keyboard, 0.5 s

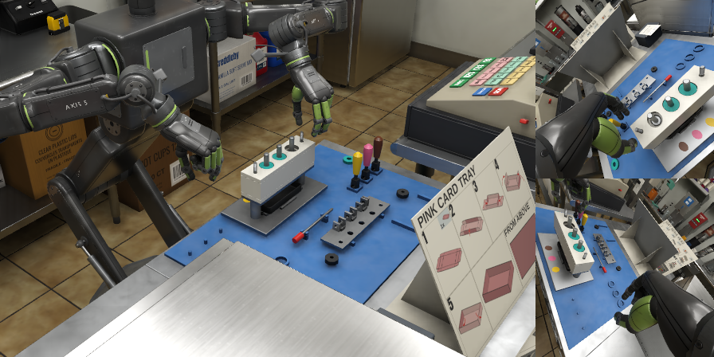R -126 688 1068, 0 100 0, 100 0 -5, 15, tips 15 26 124, 15 68 125, 6 44 74, -10 40 66, -22 39 60. L 98 723 1338, -2 100 1, -65 -2 76, 44, tips 15 -17 125, 24 -77 125, 7 -76 126, -10 -40 66, -21 -40 59. Base. Camera 908, 0 55 84, 100 0 0

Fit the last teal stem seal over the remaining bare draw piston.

R> x1 L> d64 f64 w66 k1 e2
